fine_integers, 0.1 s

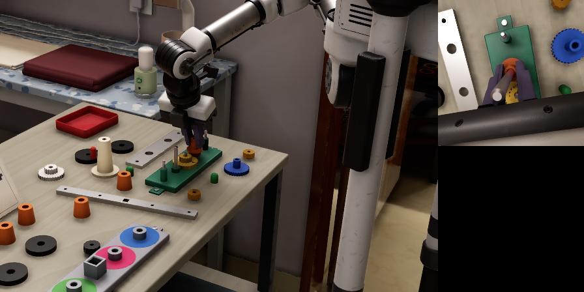R 620 16 55, 12 -36 -92, -96 -30 0, 15. Base. Camera -397 1015 716, 62 -66 -43, -71 -70 4
62030,1604,5520,23147,-17091,4630,1515,0,0,0

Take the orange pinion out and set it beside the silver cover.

62032,1604,7920,23135,-17084,4620,15,0,2,0
